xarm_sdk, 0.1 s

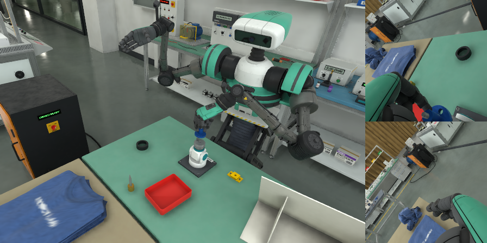R 443 -385 494, 82 55 -18, 52 -83 -19, 96, tips 15 -12 123, 21 106 124, 4 106 125, -13 107 122, -28 104 102. L 416 -40 196, 6 -5 -100, -69 72 -8, 6, tips 15 -32 124, 16 -62 126, 7 -45 63, -10 -42 56, -22 -42 51. Base. Camera 1130 367 763, -68 -48 -55, -60 80 5
right.set_servo_cartesian([442.6, -384.8, 493.7, -133.5, -74.5, -13.6])
right.set_gripper_position(850)
right.move_thumb(14.9, -12.0, 123.1)
right.move_index(21.1, 105.6, 124.2)
right.move_middle(3.9, 106.3, 125.3)
right.move_ring(-12.5, 106.7, 121.6)
right.move_little(-28.1, 104.4, 102.2)
left.set_servo_cartesian([415.9, -40.0, 195.9, -175.2, 0.4, -136.0])
left.set_gripper_position(51)
left.move_thumb(15.0, -32.4, 124.1)
left.move_index(16.3, -61.5, 125.9)
left.move_middle(6.9, -44.8, 63.0)
left.move_ring(-9.8, -42.0, 56.2)
left.move_little(-21.9, -41.5, 51.0)
base.move(0.0, 0.0, 0.0)

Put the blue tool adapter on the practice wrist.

right.set_servo_cartesian([442.2, -384.8, 493.9, -133.5, -74.5, -13.6])
left.set_servo_cartesian([417.9, -37.4, 188.1, -177.4, 0.1, -131.5])
left.set_gripper_position(0)
left.move_thumb(18.2, -48.4, 119.6)
left.move_index(18.3, -44.9, 120.1)
left.move_middle(6.8, -44.8, 62.9)
left.move_ring(-9.9, -42.1, 56.0)
left.move_little(-21.5, -41.5, 51.6)
base.move(0.2, -0.1, 0.0)
